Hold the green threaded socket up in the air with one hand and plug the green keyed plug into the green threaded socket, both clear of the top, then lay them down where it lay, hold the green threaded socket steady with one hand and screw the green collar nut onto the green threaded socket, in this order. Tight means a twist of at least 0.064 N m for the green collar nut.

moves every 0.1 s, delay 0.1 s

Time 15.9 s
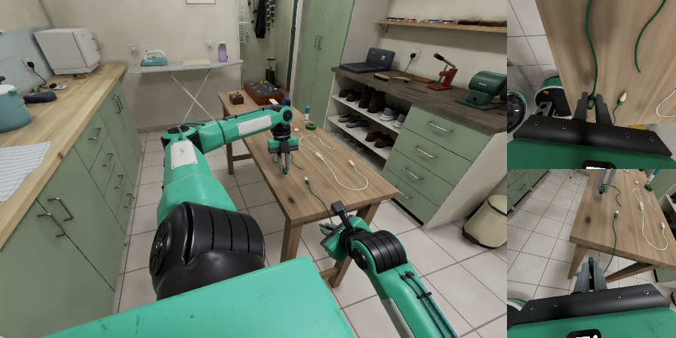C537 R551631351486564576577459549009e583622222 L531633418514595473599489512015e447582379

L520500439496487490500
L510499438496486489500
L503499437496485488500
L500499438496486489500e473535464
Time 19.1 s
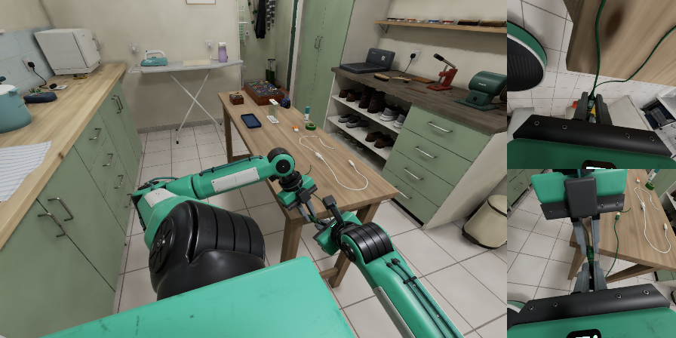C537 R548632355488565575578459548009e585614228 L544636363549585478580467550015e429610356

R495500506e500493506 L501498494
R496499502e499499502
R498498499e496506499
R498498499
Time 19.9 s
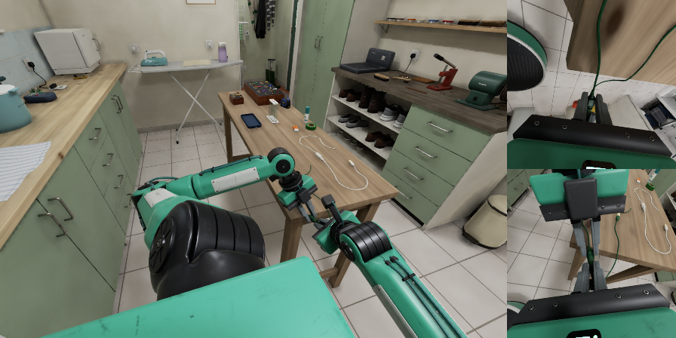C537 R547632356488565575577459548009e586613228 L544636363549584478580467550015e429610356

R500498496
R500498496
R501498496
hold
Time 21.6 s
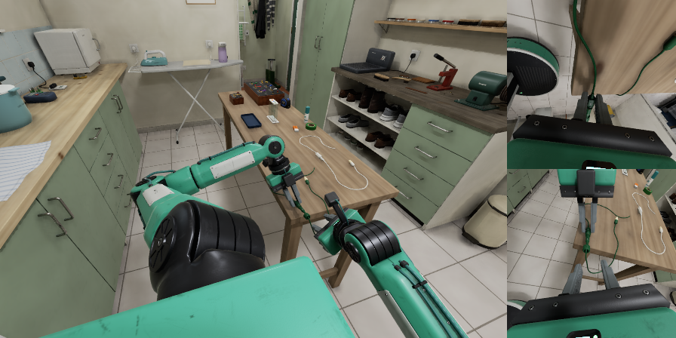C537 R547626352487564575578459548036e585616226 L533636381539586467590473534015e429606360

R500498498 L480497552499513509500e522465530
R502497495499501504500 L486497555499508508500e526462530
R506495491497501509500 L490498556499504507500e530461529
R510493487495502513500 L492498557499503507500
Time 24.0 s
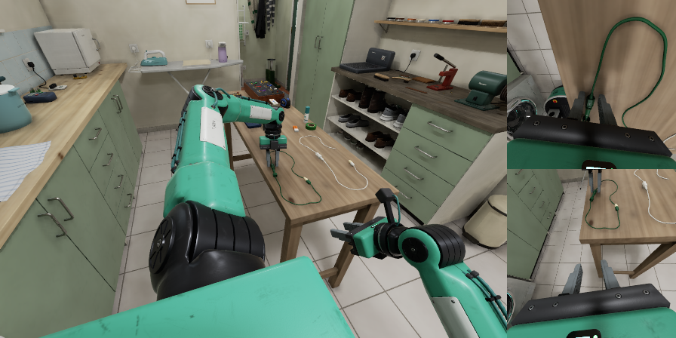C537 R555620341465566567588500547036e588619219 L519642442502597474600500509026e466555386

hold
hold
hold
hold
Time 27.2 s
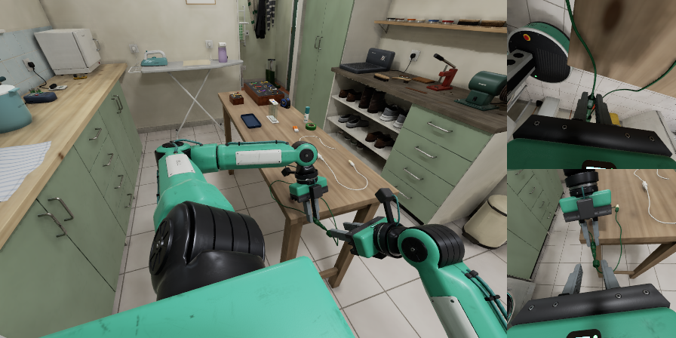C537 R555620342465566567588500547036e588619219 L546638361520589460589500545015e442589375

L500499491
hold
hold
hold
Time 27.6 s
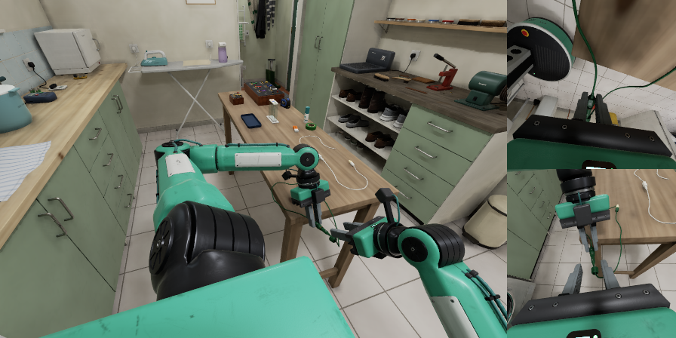C537 R555620342465566567588500547036e588619219 L547637358521589460588500547015e442589375

hold
L500499500
L501500501
hold
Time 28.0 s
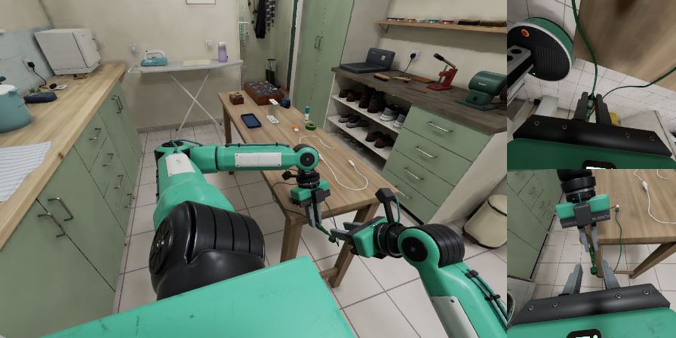C537 R555620342465565567588500547036e588619219 L547638358521589460588500547015e443588375

hold
hold
R499506502499500499495
R499513505497500498500e498495507
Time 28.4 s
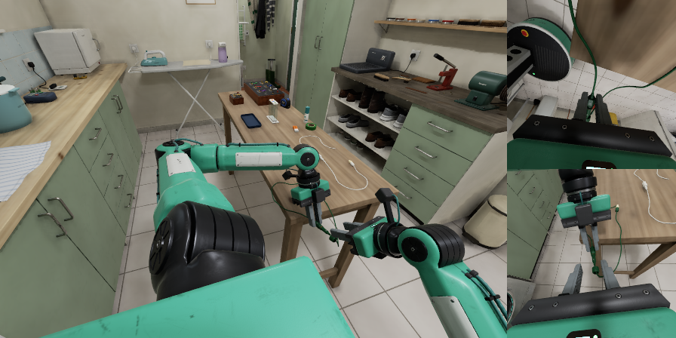C537 R555621342465566567588500547036e588619219 L547638358521589460588500547015e443588375

R498518505497500498500e498496507
R499519504497500498500 L499499499
R499518501
R499513499
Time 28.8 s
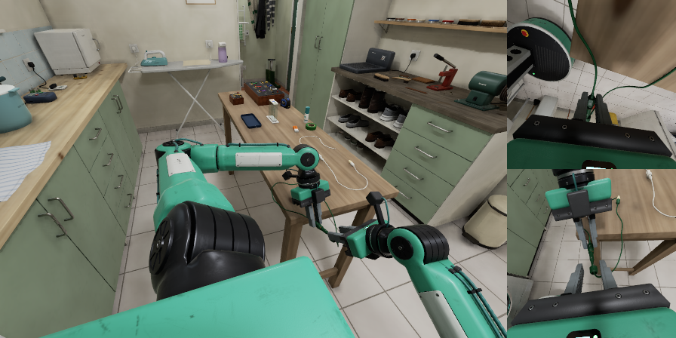C537 R555628344466569564588500547031e587618221 L547638358521589460588500547015e443588375

R499510499
R499507499
R499504499
hold
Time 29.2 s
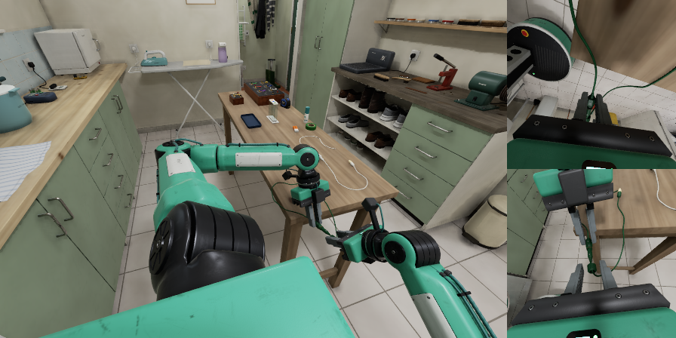C537 R555633344467570563588500547031e586620220 L547638358521589460588500547015e442588375

hold
R500498499500500500481
hold
hold
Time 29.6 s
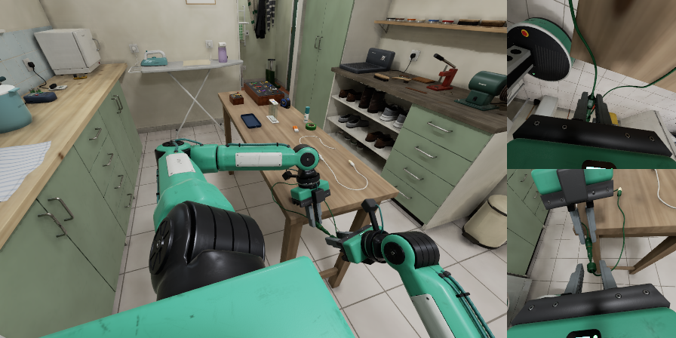C537 R555634344467570563588500547021e586620220 L547638358521589460588500547015e442588375

hold
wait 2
R497497502502500501500
R495496505504500502500
R494498507
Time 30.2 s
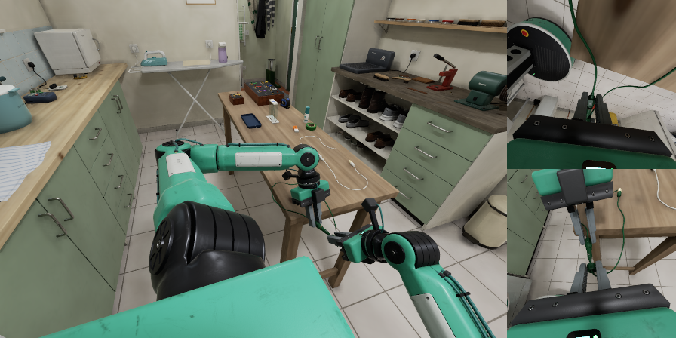C537 R555633345466569564588500547018e585621220 L547638358521589460588500547015e442588375

R495500507
R495501506
R496501505501500499500
R496500505502499496500
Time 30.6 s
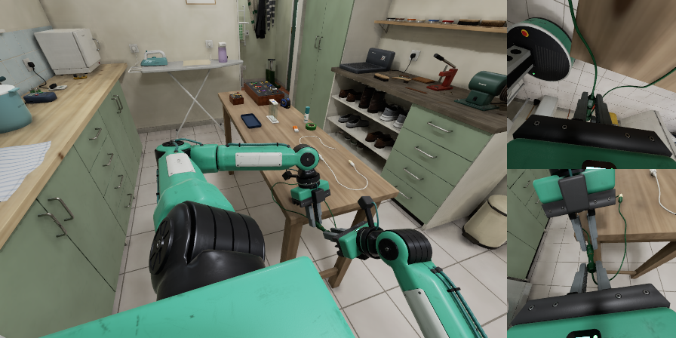C537 R552633349465567566588500547018e583621223 L547638358521589460588500547015e443588375

R497500504504498492500
R497500503508496485500
R497501503513494477500e506497496
R497501503517492468500
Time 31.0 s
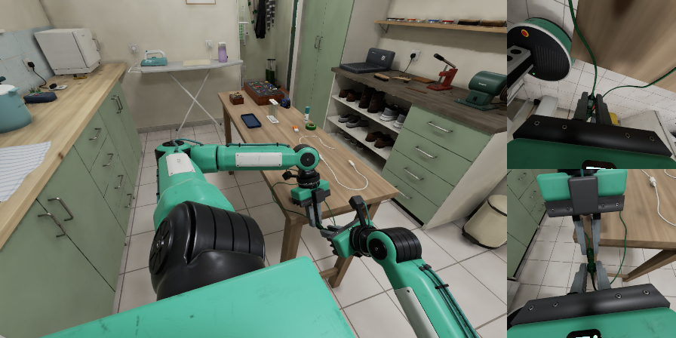C537 R551634351474566570584480550018e584620223 L547638358521589460588500547015e443588375

R496500502521490461500
R496501501524488456500e506505488
R497501501525487453500e504508487
R497500501522488457500
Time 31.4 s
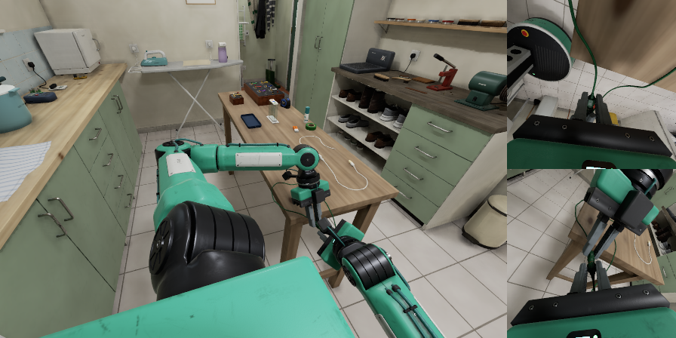C537 R550635352495552585553429546018e586621219 L547638358521589460588500547015e443588375

R497500501519490465500e493515489
R498500500513494477500
R498500500506498490500
R499500500494503511500e503492508
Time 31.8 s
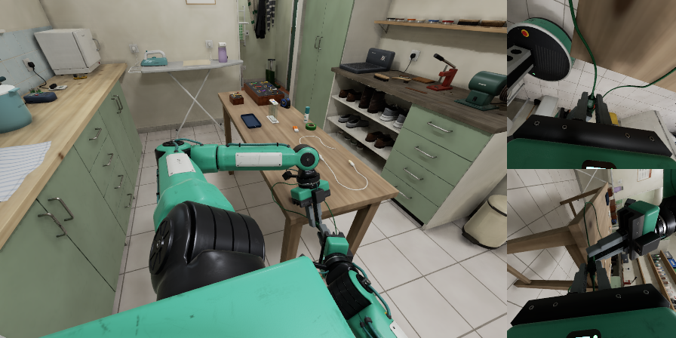C537 R549635353503526597502403526018e584627214 L547638358521589460589500546015e443588375

R499497501484508530500
R500497501480510538500e505481517
R500497500480511540500
R500498500480511540500e497490515
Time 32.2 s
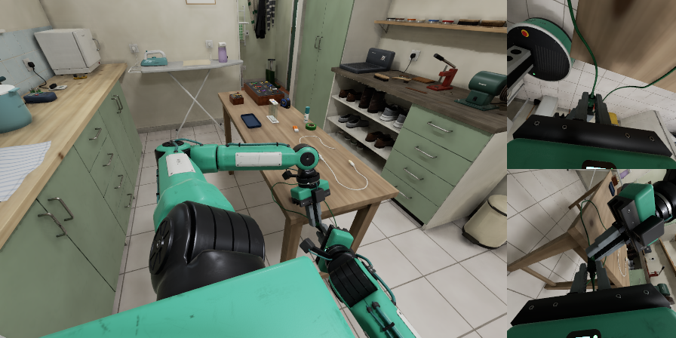C537 R549635353498548588543421544018e585621220 L547638358521589460588500547013e442589375

R500498500480511540500
R500497500480511540500
R500498500480511540500e494492514
R500498500480511540500e503482514
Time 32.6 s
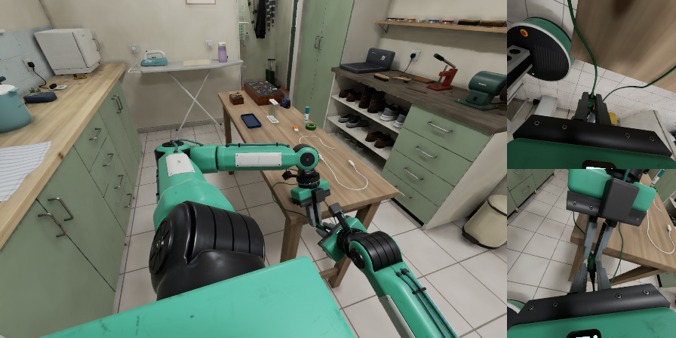C537 R550635354476565572583475551018e583618226 L547638358521589460588500547013e442589375

R500498500480510538500e508477513
R500497499485508528500e507481510
R500497499491505517510
R499497499496503508506
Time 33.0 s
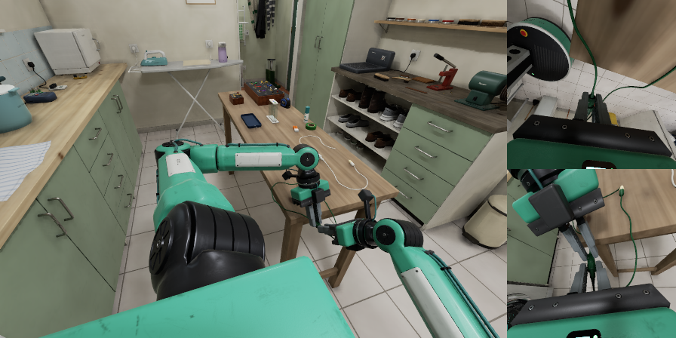C537 R550635354453565560588526540018e585612228 L547638358521589460588500547013e442589375

hold
hold
hold
hold
R499500498511495479500e510492496
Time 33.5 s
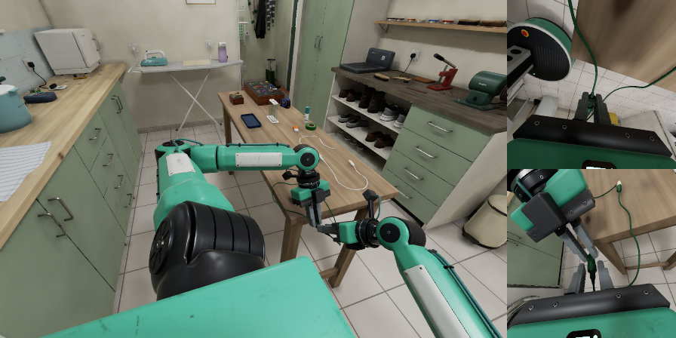C537 R550635354450564559587533537024e585612229 L547638358521589460588500547013e442588375

R499500498521489459500
R498499497525487453500
R497499498525487453500e508501490
R497500498525487453500e490530486
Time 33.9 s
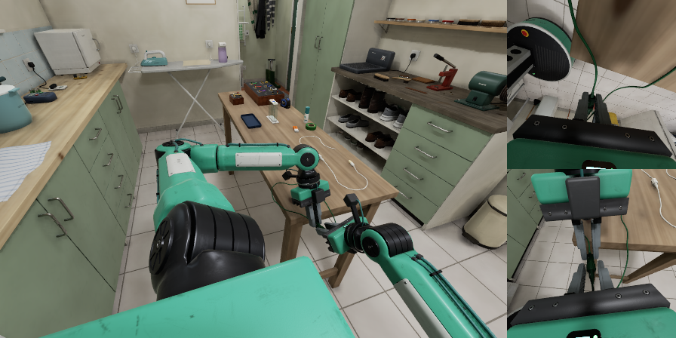C537 R550635354474566571584479550024e590609225 L547638358521589460588500547013e442588375

R498499499526487452500e479545482
R500500498526488451500
R499499498525488453500
R499500498518492467500e494516488
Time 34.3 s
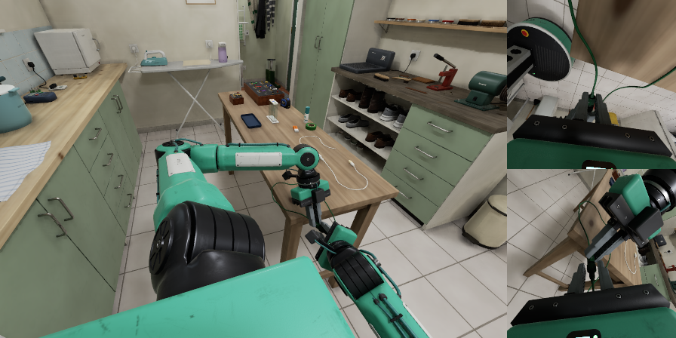C537 R549635353501538592525410537024e585625216 L547638358521589460588500547013e443588375

R499500499510496482489
R500500499505498492500
hold
R501498500491505517500
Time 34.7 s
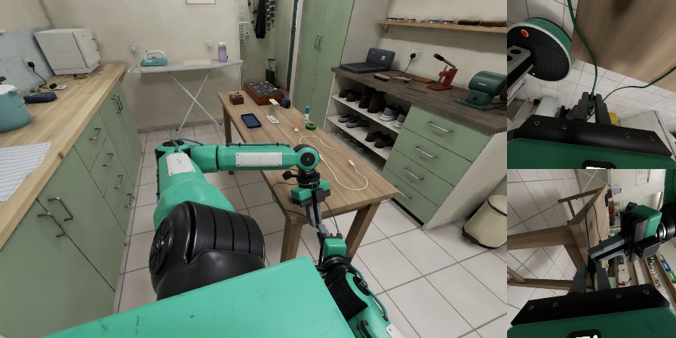C537 R549635353503524597499403524018e584627214 L547638358521589460588500547013e443588375

R502497500480510538494e507480518
R502498500475513547500e506478520
R502499500474514549500
R502499500474514549500e492492518
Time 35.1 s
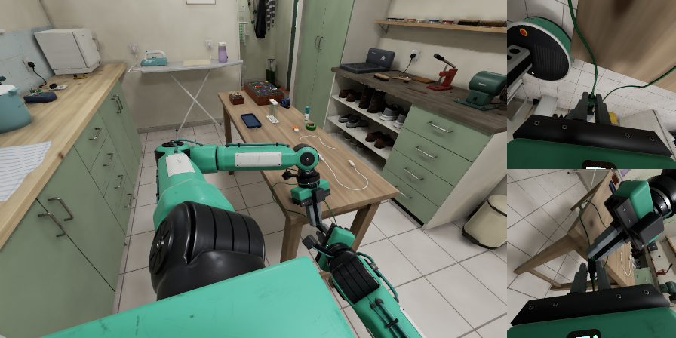C537 R549635353497548588543421544018e586621219 L547638358522589460588500547013e442589375

R501499500475514549500
R501499500475514549500e494489517
R500499499475513547500e507475515
R500498499482509534500e511475510
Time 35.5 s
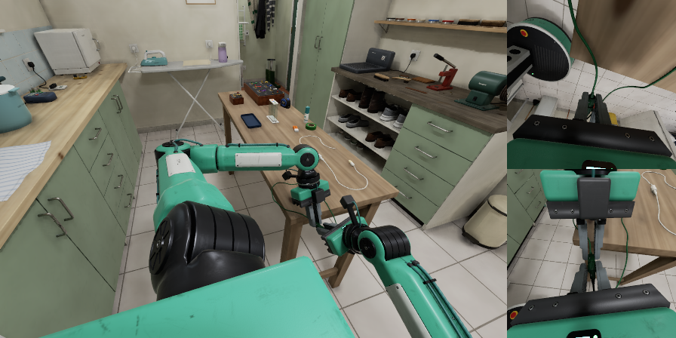C537 R550635354468567567587493549017e583618226 L547638358522589460588500547013e442589375

R500498499491506518510
R499498499496503508506
R499499499499501501500
R500499499508496483500e508492498
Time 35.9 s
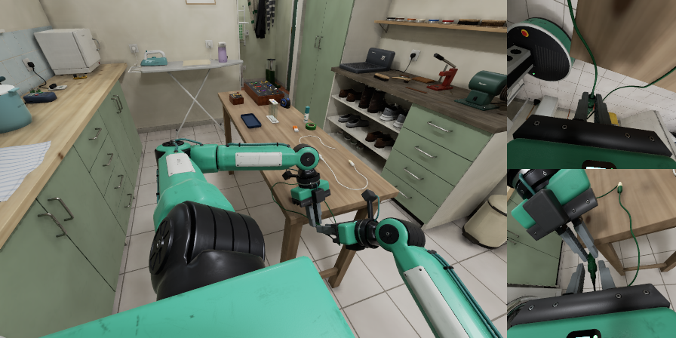C537 R550635354451564559587532538023e585612229 L547638358521589460588500547013e442588375

R500499498519490463500
R499499498525488453500
R497499498525487452500
R497499498525487453500e492526487
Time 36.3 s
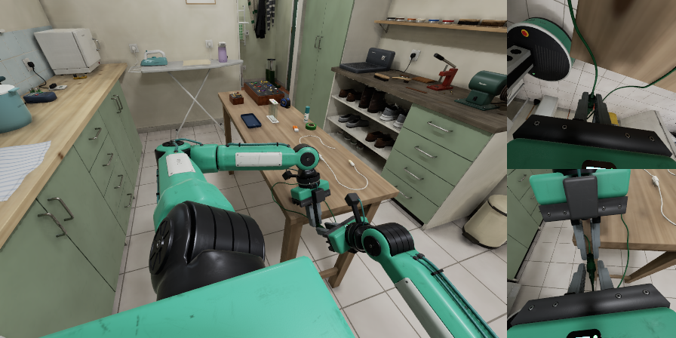C537 R550635354478565573581471550023e592608225 L547638358521589460588500547013e442588375

R498499499526487452500e478547482
R500501498526488452500
R499500498526488452500
R500500498519491464500e494516487
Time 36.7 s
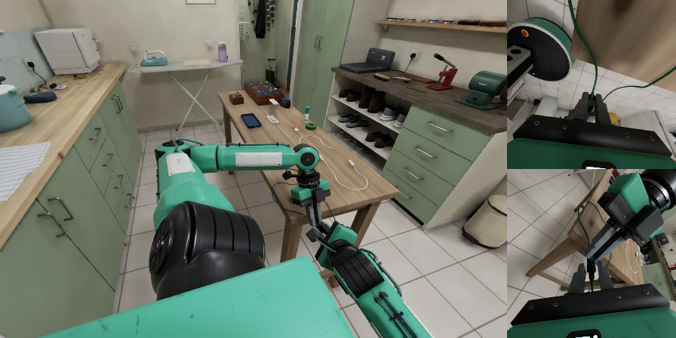C537 R549635353501539592527411537023e585624216 L547638358521589460588500547013e443588375

R499499499510495481489
R500499499505498492500
hold
R500498500493504515500
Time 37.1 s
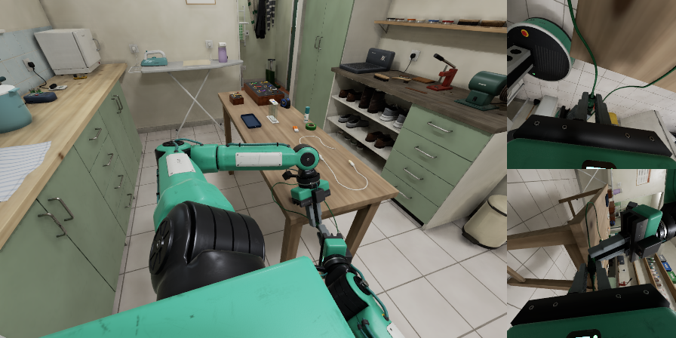C537 R549636353503525597499403525017e584627214 L547638358521589460588500547013e443588375

R501497500481510535500
R501498500475513546500e495491518
R501499500475513549500
R501499500475514550500e488497518
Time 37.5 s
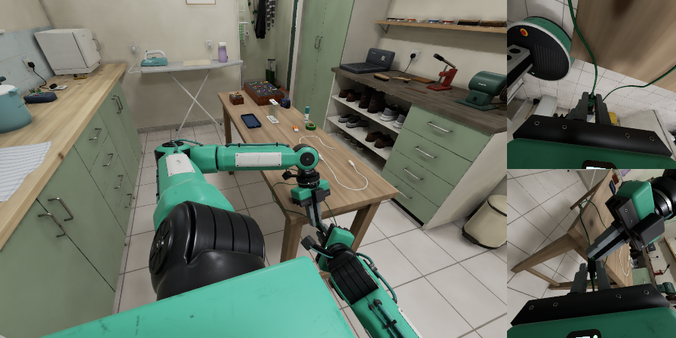C537 R549635354498547588542420544017e584623219 L547638358522589460588500547013e442589375

R501499500474514550500e497485519
R500499500475513549500e508474518
R500499499475513548500e512470515
R500498499481510536500e509476511
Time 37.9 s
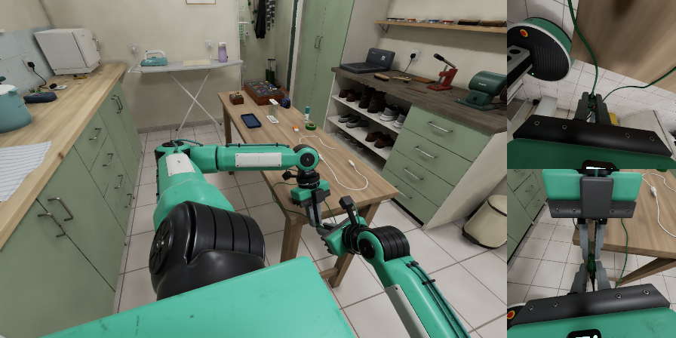C537 R550635354469566568587491549017e583617226 L547638358522589460588500547013e442589375

R500498500489506519510
R499498499495503508506
hold
R500499499508497485500e508494497
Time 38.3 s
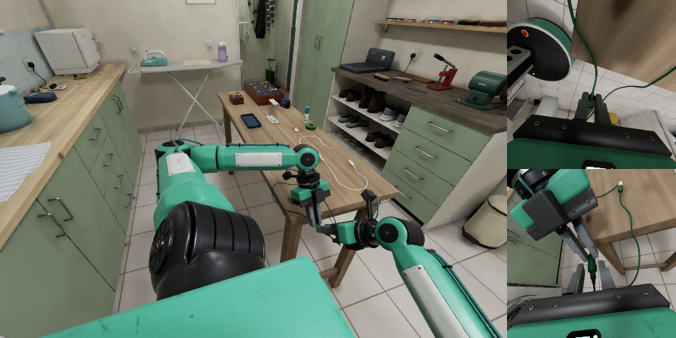C537 R549635354450564558587532538027e585612229 L547638358521589460588500547013e442588375

R500500499519491464500
R499499498524488454500
R498499497525487452500
R498500498526487452500e494524486
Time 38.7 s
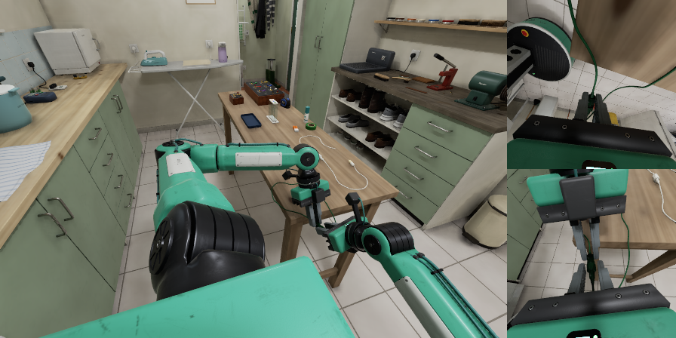C537 R549635354472566570585484549023e590609226 L547638358521589460588500547013e442588375

R498499499526487452500e478546482
R499500498526488452500
R499499498526488452500
R500500498519491463500e494517487
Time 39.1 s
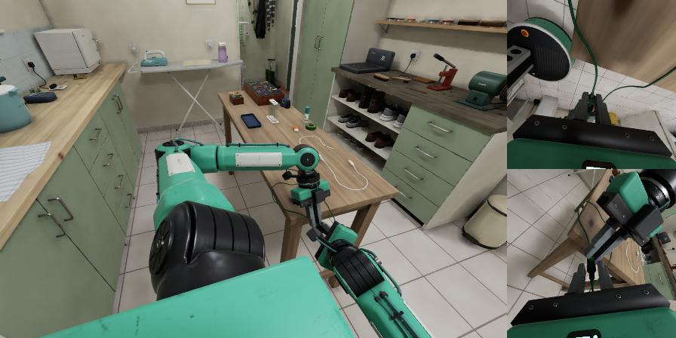C537 R549635354501540592528412538023e585624216 L547638358521589460588500547013e443588375

R499500499511495479489
R500500500505497491500
R500499499502499497500
R500498499494504513500e503493507
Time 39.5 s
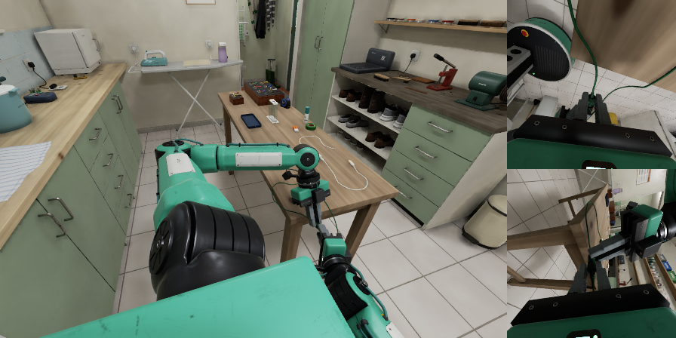C537 R549636353503525597499403525018e584627214 L547638358521589460588500547013e443588375

R501497500483510534500
R501498501476512545500e494493517
R501498500474513549500
R501499500475513549500e487496518
